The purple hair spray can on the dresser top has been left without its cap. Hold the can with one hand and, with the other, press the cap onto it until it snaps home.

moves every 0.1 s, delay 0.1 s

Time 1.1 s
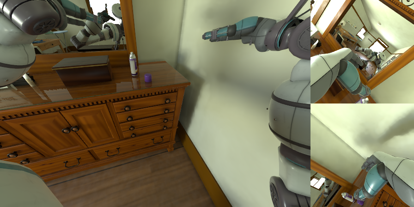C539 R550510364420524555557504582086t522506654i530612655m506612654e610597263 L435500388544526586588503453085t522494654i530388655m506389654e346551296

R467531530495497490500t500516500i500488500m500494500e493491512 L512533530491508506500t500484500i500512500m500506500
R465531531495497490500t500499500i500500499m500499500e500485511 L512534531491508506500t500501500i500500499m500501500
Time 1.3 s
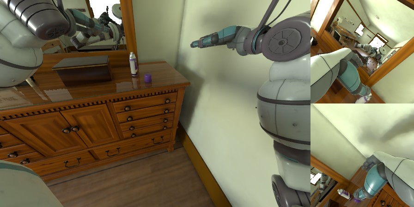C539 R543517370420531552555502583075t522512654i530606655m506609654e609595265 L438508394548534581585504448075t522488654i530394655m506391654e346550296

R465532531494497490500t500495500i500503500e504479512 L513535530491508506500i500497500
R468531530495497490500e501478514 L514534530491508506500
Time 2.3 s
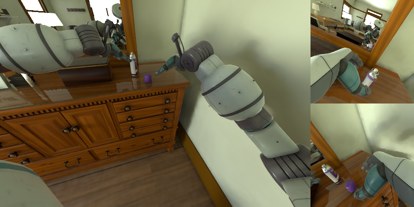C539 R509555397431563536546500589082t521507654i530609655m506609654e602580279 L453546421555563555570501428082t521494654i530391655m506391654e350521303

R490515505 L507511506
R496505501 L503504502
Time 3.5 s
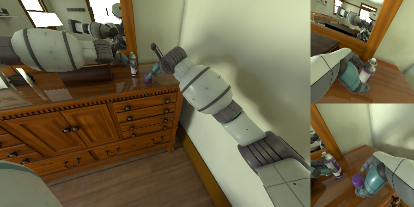C539 R494565405437571532545500589060t522518654i530599655m506598655e588577288 L460559431559564548563500422059t522482654i530401655m506402655e357511310

R489508505t500503500m500495500e492499504 L508510506t500497500m500505500
R494505503t500504500i500495500m500496500 L504506503t500496500i500505500m500504500
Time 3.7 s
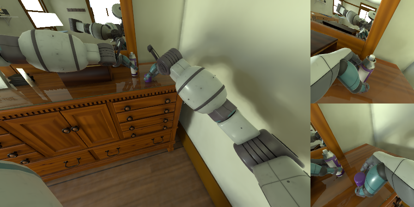C539 R492566406437571532545500589057t522518654i530596655m506595655e587577289 L461561432559564548563500422056t522481654i530404655m506405654e358510311

Rt500504500 Lt500496500
R500500500t500501500m500499500 Lt500499500i500503500m500501500
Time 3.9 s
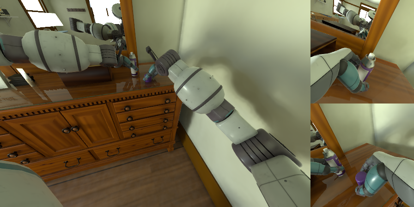C539 R490567407437571532545500589052t522521654i530593655m506593654e586577289 L462562432559564549563500422051t522479654i530407655m506408654e360509312

Rt500506499i500495499m500498500 Lt500493499i500506499m500503500
Rt500502500i500497500 Lt500498500i500504500
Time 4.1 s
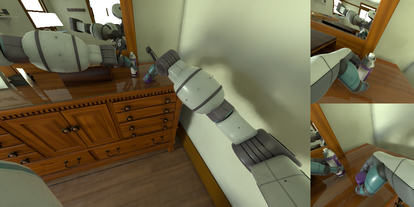C539 R490567407437571532545500589049t522523654i530591655m506592654e586577289 L462562432559564549563500422047t522477653i530410655m506408654e360509313

Rt500504500i500495500m500495500 Lt500495500i500506500m500506500
Rt500499500i500501500m500493500 Lt500498500i500501500m500501500
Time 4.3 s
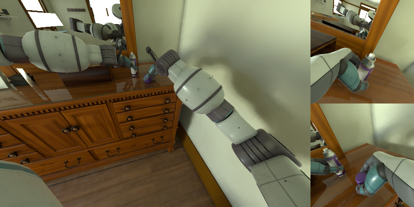C539 R490567407437571532545500589045t522524654i530589655m506590654e586577289 L462562432559564549563500422044t522476654i530412655m506411655e360509313

Ri500501500m500495500 Lt501485497i500508498m500503499
Rt500508499i500494499m500499499 Lt502474494i500514496m500506498
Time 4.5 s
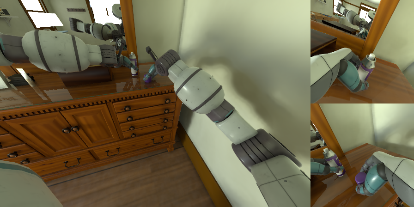C539 R490567407437571532545500589045t522523654i530589655m506587655e586577289 L462562432559564549563500422043t522475654i530412655m506411655e360509313

Rt501522496i500486497m500497498 Lt502469492i500518495m500509497
Rt502532492i500480495m500493497 Lt502471492m500510497
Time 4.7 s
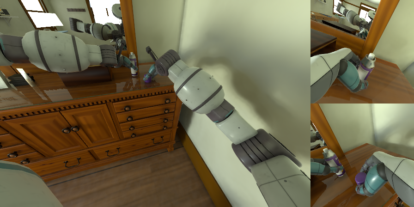C539 R490567407437571532545500589042t522525653i530587655m506588654e586577289 L462562432559564549563500422040t522473653i530413654m506411654e360509313

Rt503531492i500480495m500491497 Lt502470492i499520495m500512497
Rt503530492i499479495m500489497
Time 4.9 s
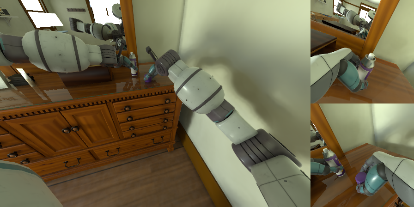C539 R490567407437571532545500589040t521527653i530587654m506588654e586577289 L462562432559564549563500422040t522472653i530413654m506411654e360509313

hold
hold
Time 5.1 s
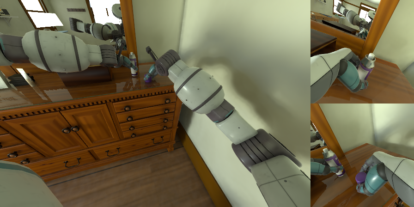C539 R490567407437571532545500589039t521527653i530586655m506586654e586577289 L462562432559564549563500422040t522473653i529413654m505412654e360509313

Rt503530492
R500498500
